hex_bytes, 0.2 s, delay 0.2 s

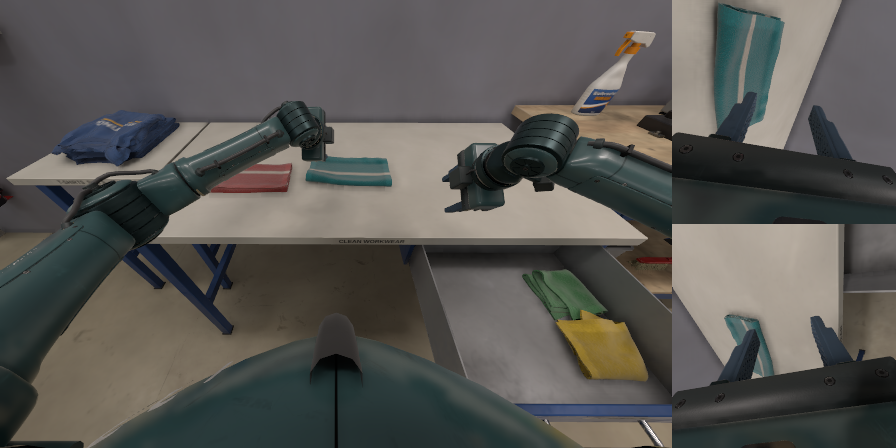R 252 306 392, -3 81 58, 0 58 -81, 60. L -35 279 580, 16 55 82, 0 -83 56, 61. Base. Head 0 46. Camera 1257, 0 72 70, 100 0 0

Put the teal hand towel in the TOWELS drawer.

7156989078C07DE7F76B181D7F48BF80B7E67FD65C800800800800800
